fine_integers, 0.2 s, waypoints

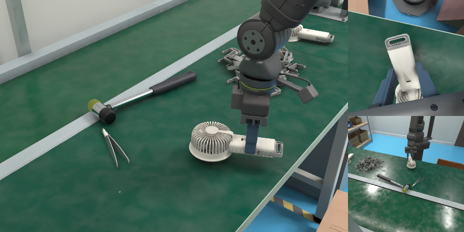R 266 267 55, 0 0 -100, -95 32 0, 38. Camera -392 491 573, 82 -9 -56, -11 -99 -1
26616,26720,5480,-18339,25506,1,3798

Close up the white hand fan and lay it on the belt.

26979,27093,5670,-18336,25504,7,48
